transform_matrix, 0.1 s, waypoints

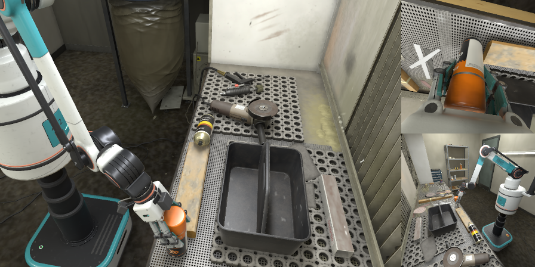R 654 -311 125, 45 -2 -89, 5 100 0, 65. Camera 793 -729 866, -13 74 -66, 99 17 0
matrix: -0.889 0.045 0.455 0.654 0.041 0.999 -0.018 -0.311 -0.455 0.002 -0.890 0.125; gripper: 0.065

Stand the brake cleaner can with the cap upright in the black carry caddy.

matrix: -0.889 0.047 0.456 0.654 0.041 0.999 -0.023 -0.311 -0.456 -0.002 -0.890 0.193; gripper: 0.056
